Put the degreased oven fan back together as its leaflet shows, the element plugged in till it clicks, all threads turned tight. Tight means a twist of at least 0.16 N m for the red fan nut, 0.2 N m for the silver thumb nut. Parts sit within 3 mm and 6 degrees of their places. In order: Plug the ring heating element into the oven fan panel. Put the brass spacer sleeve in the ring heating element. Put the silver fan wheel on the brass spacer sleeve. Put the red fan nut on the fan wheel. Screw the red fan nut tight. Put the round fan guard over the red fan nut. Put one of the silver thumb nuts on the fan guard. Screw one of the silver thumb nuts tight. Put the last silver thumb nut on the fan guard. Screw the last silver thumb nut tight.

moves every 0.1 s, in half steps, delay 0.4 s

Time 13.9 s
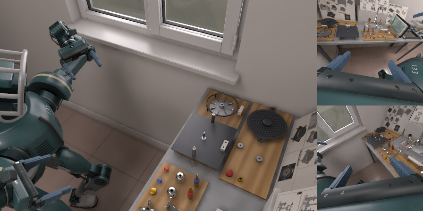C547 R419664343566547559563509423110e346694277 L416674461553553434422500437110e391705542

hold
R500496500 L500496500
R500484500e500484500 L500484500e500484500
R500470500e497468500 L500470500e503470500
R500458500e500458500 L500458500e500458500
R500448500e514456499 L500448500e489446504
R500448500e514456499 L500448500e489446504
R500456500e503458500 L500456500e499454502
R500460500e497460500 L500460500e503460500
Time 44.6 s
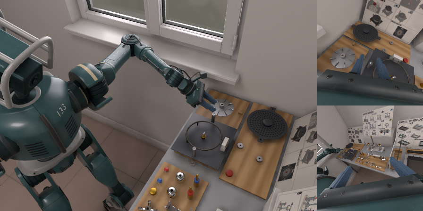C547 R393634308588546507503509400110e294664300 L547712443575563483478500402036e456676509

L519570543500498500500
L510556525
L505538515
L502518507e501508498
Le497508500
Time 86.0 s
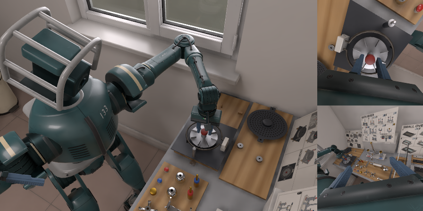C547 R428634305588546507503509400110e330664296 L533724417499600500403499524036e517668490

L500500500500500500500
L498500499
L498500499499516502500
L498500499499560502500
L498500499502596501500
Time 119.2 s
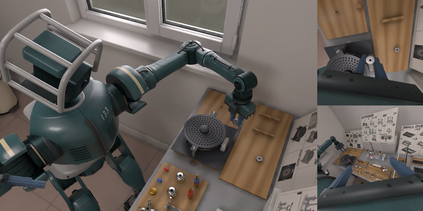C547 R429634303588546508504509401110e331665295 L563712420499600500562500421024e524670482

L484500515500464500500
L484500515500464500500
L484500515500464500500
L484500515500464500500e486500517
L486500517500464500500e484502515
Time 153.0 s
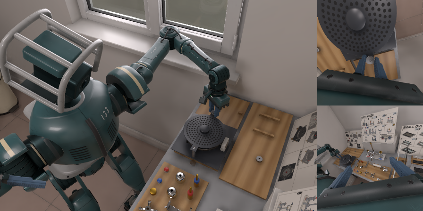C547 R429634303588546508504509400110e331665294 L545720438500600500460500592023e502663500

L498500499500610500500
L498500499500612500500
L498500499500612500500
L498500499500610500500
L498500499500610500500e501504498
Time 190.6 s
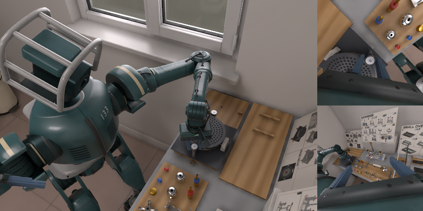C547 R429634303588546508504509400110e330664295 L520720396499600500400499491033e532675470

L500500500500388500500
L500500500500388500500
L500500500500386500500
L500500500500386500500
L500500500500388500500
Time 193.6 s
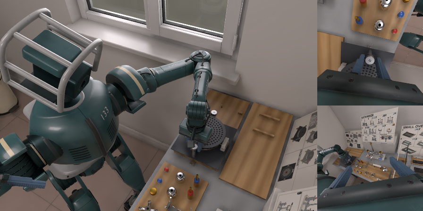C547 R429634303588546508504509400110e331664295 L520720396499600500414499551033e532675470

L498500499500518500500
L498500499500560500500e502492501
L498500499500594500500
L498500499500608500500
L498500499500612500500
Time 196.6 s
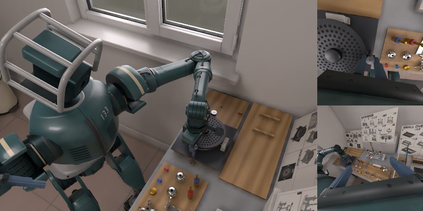C547 R429634303588546508504509400110e331664295 L520721396499600500435500424023e532675470

L500500500500550500500
L500500500500530500500
hold
hold
L500500500500502500517
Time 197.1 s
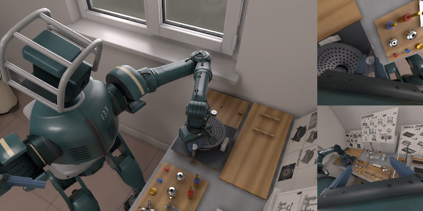C547 R429634303588546508504509400110e331664295 L520721396499600500406499467024e532675470

hold
hold
hold
hold
L500490500
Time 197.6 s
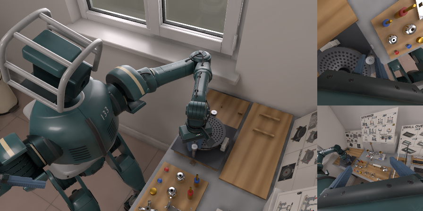C547 R429634303588546508504509400110e331664295 L520721396499600500403499475033e532675470

L500476500
L500456500
L500440500
L501430498
L498430499
L500444500e509482487
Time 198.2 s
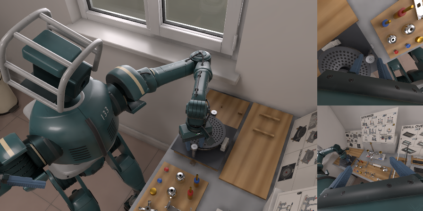C547 R429634303588546508504509400110e331664295 L520718396499600500403499475041e532675469

L500464500
L500482500
hold
hold
L500500500
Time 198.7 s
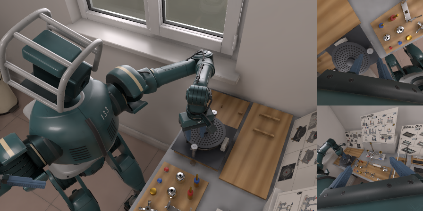C547 R429634303588546508504509400110e331664295 L520702396499600500403500475041e534671466

hold
hold
hold
hold
hold
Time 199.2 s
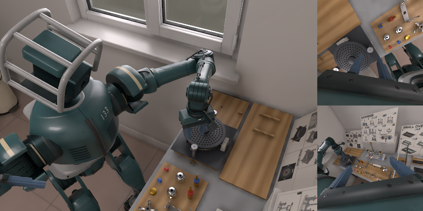C547 R429634303588546508504509400110e331664295 L520699396499600500403499475041e534670465

hold
hold
hold
hold
hold
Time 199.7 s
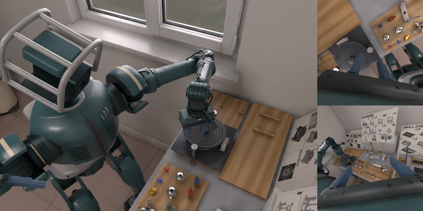C547 R429634303588546508504509400110e331664295 L520699396499600500403499475041e534670465

done
